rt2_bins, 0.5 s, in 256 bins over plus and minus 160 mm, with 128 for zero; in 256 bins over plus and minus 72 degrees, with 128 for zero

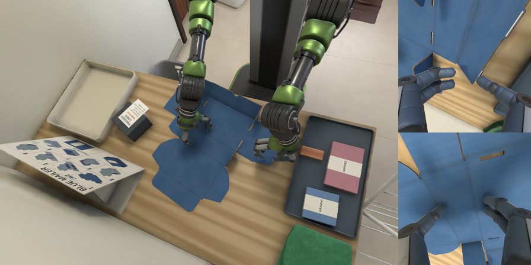R 597 -80 20, 3 16 -99, -95 32 2, 70, tips 0 -44 144, 12 43 145, -12 43 146. L 597 196 59, 21 -30 -93, -7 94 -32, 34, tips 0 28 130, 12 -23 130, -12 -23 130. Base. Camera 856 229 884, -28 -33 -90, -43 88 -19

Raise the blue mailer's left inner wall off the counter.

0 128 128 128 128 128 128 144 128 128 128 128 129 128 128 128 128 118 87 136 130 124 112 207 128 126 128 128 128 128 128 128 128 128 128 128
